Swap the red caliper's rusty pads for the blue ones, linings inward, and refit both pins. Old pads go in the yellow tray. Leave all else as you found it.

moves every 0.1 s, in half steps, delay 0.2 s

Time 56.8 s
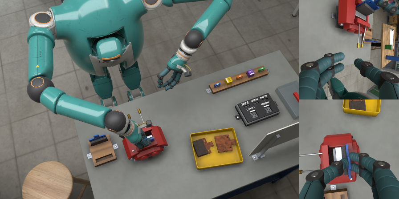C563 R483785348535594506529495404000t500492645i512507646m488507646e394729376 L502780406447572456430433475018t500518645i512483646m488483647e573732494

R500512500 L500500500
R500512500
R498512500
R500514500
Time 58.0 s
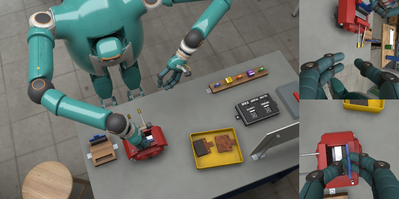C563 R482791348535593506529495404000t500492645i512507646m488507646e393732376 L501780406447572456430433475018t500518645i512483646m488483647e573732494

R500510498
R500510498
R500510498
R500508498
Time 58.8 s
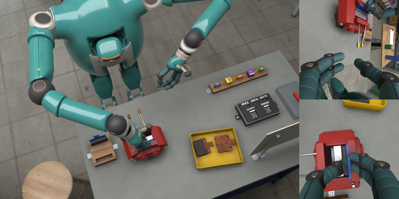C563 R482795349535593506529495404000t500492645i512507646m488507646e393734375 L501780406447572456430433475018t500518645i512483646m488483647e573732494

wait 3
R500496498t500529482i500475486m500474484
Rt500514493i500488495m500487494
Rt500499500i500501500m500501500
Rt500499500i500502500m500502500
R500498498t500498500i500503500m500503500
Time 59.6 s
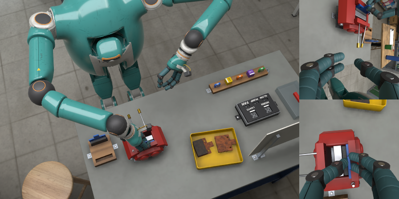C563 R482794348535593506529495404000t500491645i512507646m488507646e393734375 L501779406447572456430433475018t500518645i512483646m488483647e573732494

R498496498t500498499i500504500m500504500
R496482499t500494499i500507500m500507500
R490462500t500493500
R486440499t500495500
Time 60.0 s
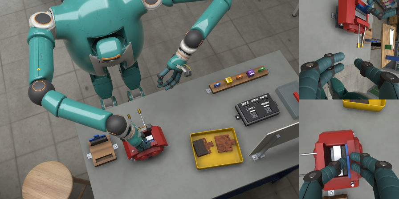C563 R482794348535593506529495404006t500487645i512510647m488511647e393734375 L501779406447572456430433475018t500518645i512483646m488483647e573732494

R478428499t500499500i500502500
R454436505503500496500t500501500
R431456510504500491500e410480500
R411488514503500484500e383498504
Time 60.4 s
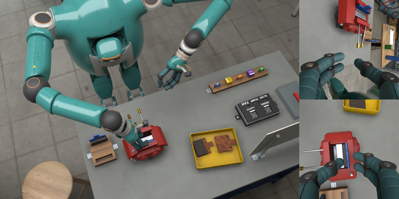C563 R479782348535593505529495404017t500481645i512516646m488516647e389728375 L502779406447572456430433475018t500518645i512483646m488483647e573732494

R402512519504500480500e369516512
R400524520504500480500e369526522
R400526520504500480500e377526532
R402522521504500480500
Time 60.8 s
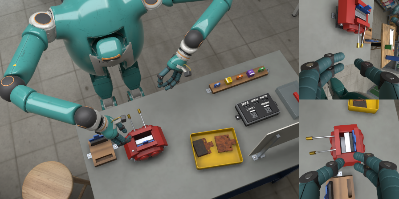C563 R461777351545589507528494404016t500483645i512516646m488516647e365727377 L501779406447572456430433475018t500518645i512483646m488483647e573732495

R400522520506500481500
R400524520506500481500
R406528519504500480500
R423546517504500482500
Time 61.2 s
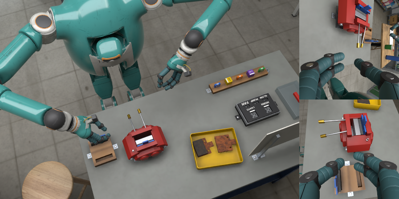C563 R440782355558581510526493404016t500483645i512516646m488516647e339732386 L502779406447572456430433475018t500518645i512483646m488483647e573732495

R444564513504498482500
R474562507503498486500
R496548501e498520502
R504526501500500498500
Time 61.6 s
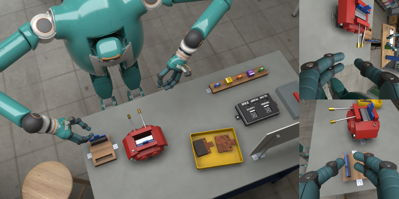C563 R423792359569571512525492404016t500483645i512516646m488516647e323737397 L501780406447572456430433475018t500518645i512483646m488483647e573732495

R502508500
hold
hold
hold
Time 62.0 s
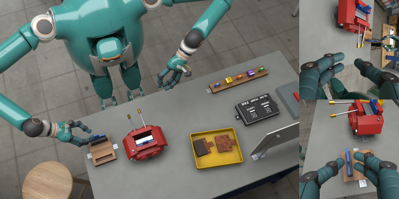C563 R422798359572569513525492404016t500483645i512516646m488516647e323740398 L502780406447572456430433475018t500518645i512483646m488483647e573732494

hold
R500502500
R500504500
hold
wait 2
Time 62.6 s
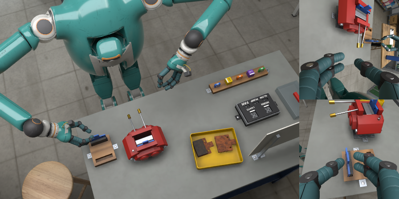C563 R422799359572569513525492404016t500483645i512516646m488516647e323740398 L501780406447572456430433475018t500518645i512483646m488483647e573732494

R508512502
R516522503502500500500
R517528506
R517526506
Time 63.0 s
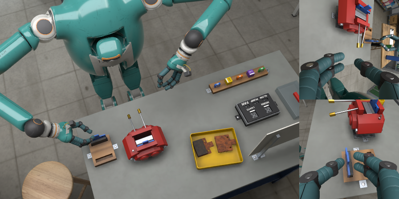C563 R423801360572569513525492404016t500483645i512516646m488516647e323741397 L501780406447572456430433475018t500518645i512483646m488483647e573732494

R513524505
R510518502
R506510501
R502504500
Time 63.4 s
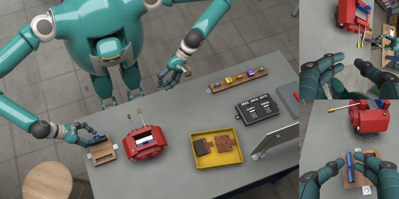C563 R427806361571569514525493404016t500483645i512516646m488516647e326745395 L501780406447572456430433475018t500518645i512483646m488483647e573732494

hold
hold
Rt500503500i500496500m500496500
Rt500504500i500495500m500495500
Rt500504500i500495500m500495500
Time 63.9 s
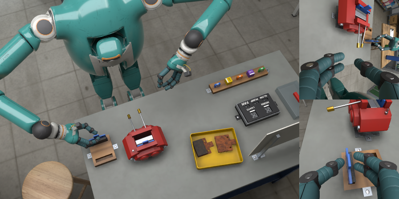C563 R427807361571569514525493404016t500483645i512516646m488516647e326745395 L501780406447572456430433475018t500518645i512483646m488483647e573732494

Rt500504500i500495500m500495500
Rt500504500i500495500m500495500
Rt500504500i500495500m500495500
Rt500504500i500495500m500495500
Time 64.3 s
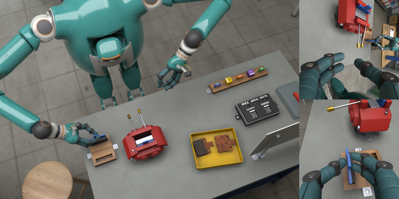C563 R427807361571569514525493404005t500488645i512510647m488510647e326745395 L502780406447572456430433475018t500518645i512483646m488483647e573732494

Rt500506497i500495497m500495497
R500500500t500520489i500485492m500485492
Rt500531479i500476485m500476485
Rt500532477i500474484m500474484
Ri500474485m500474485
R500498500500500498500t500531479
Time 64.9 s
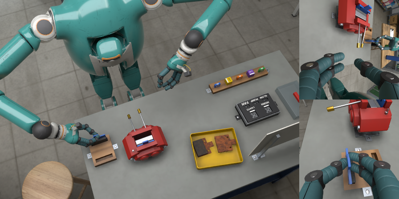C563 R427807361571569514525493404000t500491644i512507646m488507646e326745395 L502780406447572456430433475018t500518645i512483646m488483647e573732494

hold
hold
hold
hold
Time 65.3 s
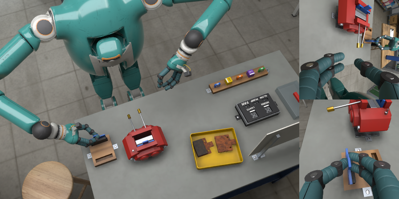C563 R427807361572568514525493404000t500492644i512507646m488507646e326746395 L501779406447572456430433475018t500518645i512483646m488483647e573732494

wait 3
R500478502
R500454502
R500436500
R502428498e497462504
R519422496e510462492
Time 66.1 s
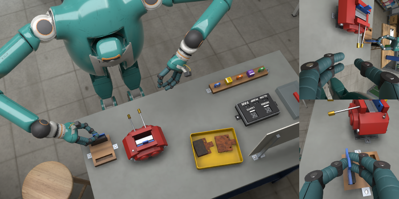C563 R427802361572568514525493404000t500492644i512507646m488507646e325743395 L501780406447572456430433475018t500518645i512483646m488483647e573732494

R541422490
R567440483
R583454474
R591468474500500498500
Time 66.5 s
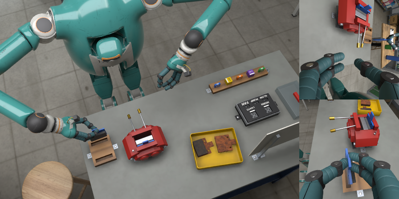C563 R431786360572568514525493404000t500492644i512507646m488507646e327736394 L501780406447572456430433475018t500518645i512483646m488483647e573732494

R593470476
R595474485498502498500e578492461
R597482495e578490467
R594494507e575496473
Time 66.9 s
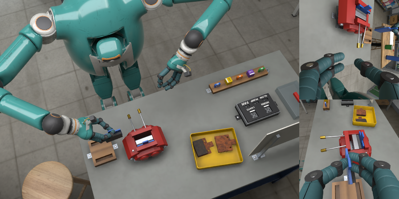C563 R451778354572568514526493404000t500492644i512507646m488507646e343737383 L502780406447572456430433475018t500518645i512483646m488483647e573732494

R588502518e568498477
R567504520e552500484
R546502516i500473484m500473484e537498491
R523498509
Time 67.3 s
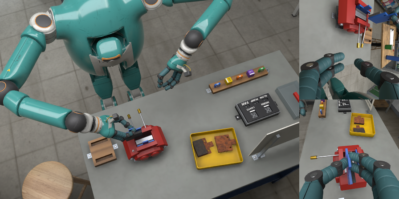C563 R472777356572568513525492403000t500492644i512507646m488507646e359736377 L502780406447572456430433475018t500518645i512483646m488483647e573732494

hold
hold
R498500500
hold
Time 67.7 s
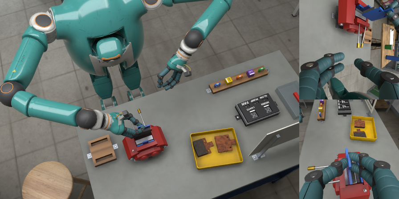C563 R478777358572568513525492403000t500492644i512507646m488507646e364735376 L502779406447572456430433475018t500518645i512483646m488483647e573732494

hold
hold
R500500500
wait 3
R500500500498500500500
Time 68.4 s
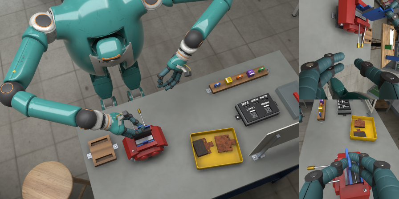C563 R478777358572568513525492403000t500492644i512507646m488507646e364736376 L502780406447572456430433475018t500518645i512483646m488483647e573732494

R502506502496502501500
R502508502496502501500
R502508502
R500510500498502500500
R500510500
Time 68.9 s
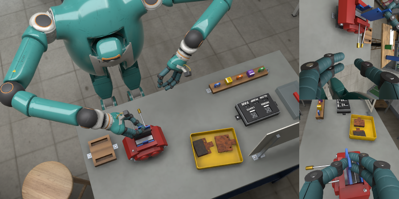C563 R478778358572568511524490403000t500492644i512507646m488507646e364735376 L502780406447572456430433475018t500518645i512483646m488483647e573732494

R500508502
R499508506
R496508507
R496506507
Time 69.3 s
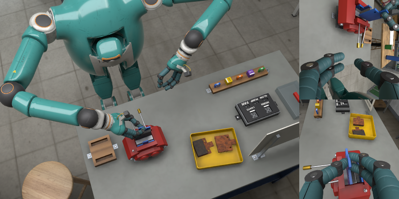C563 R478781358572568509523489403000t500492644i512507646m488507646e364736376 L502780406447572456430433475018t500518645i512483646m488483647e573732494

R496506507
R497508505
R497508505
R499508504
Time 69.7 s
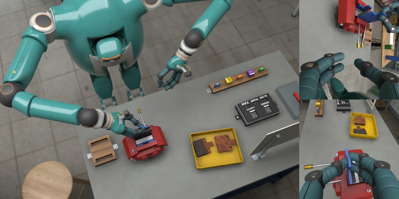C563 R478783360572568509523489403000t500492644i512507646m488507646e363737376 L501780406447572456430433475018t500518645i512483646m488483647e573732494

R500510500
R500512500
R500510500
R500508500
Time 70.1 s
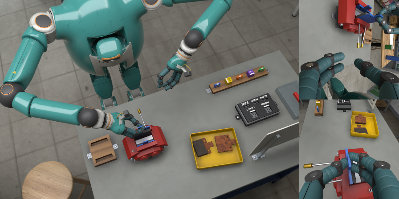C563 R478785360572568509523489403000t500492644i512507646m488507646e363738376 L502780406447572456430433475018t500518645i512483646m488483647e573732494

R500508500
R500510498
R500510498
R498510498
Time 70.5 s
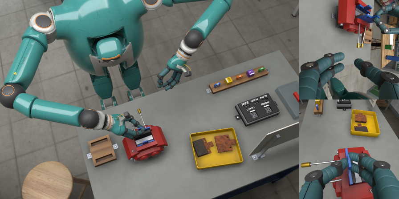C563 R478787360572568509523489403000t500492644i512507646m488507646e363739376 L502780406447572456430433475018t500518645i512483646m488483647e573732494

R498508498
R500508500
R500510500
R500510500
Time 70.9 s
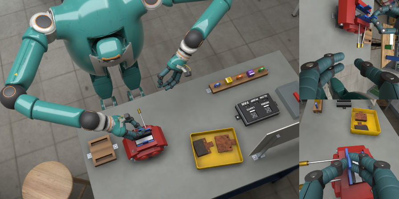C563 R478790360572568510523489403000t500492644i512507646m488507646e363741376 L501780406447572456430433475018t500518645i512483646m488483647e573732494

R500510500t500530480
R500510500
R498510500
R498510500
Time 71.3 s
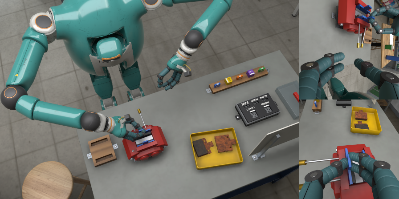C563 R478792360573568509523489403000t500492644i512507646m488507646e364742376 L502780406447572456430433475018t500518645i512483646m488483647e573732494

R500510500
R500510500
R500508500
R500508500
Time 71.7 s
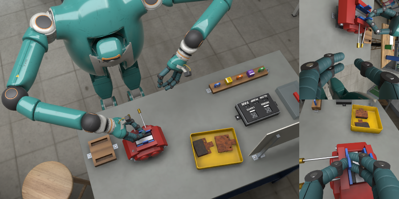C563 R478795360572568510523489403000t500492644i512507646m488507646e364744376 L502780406447572456430433475018t500518645i512483646m488483647e573732494

R500510500
R498512500e504500499
R498514500
R500498500
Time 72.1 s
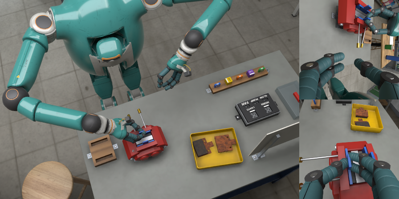C563 R478796360573568509523489403000t500492644i512507646m488507646e364745376 L501779406447572456430433475018t500518645i512483646m488483647e573732494

hold
hold
hold
hold
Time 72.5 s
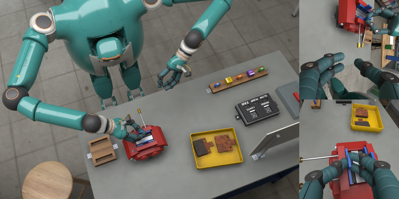C563 R478796360573568510523489403000t500492644i512507646m488507646e364744376 L502780406447572456430433475018t500518645i512483646m488483647e573732494

hold
R498498500t500522488i500480490m500480490 L498498500
R498496500t500507497i500494497m500494497
Rt500499500i500501500m500501500
Rt500498500i500502500m500502500
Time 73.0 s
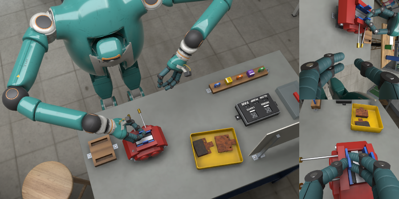C563 R478796360572568510523489403000t500492644i512507646m488507646e364744376 L501779406447572456430433475018t500518645i512483646m488483647e573732494

Rt500497500i500503500m500503500
R498496500t500496500i500505500m500505500 L498500500
R492486500t500494500i500506500m500506500 L490504498
R482470498i500505500m500505500 L478508496
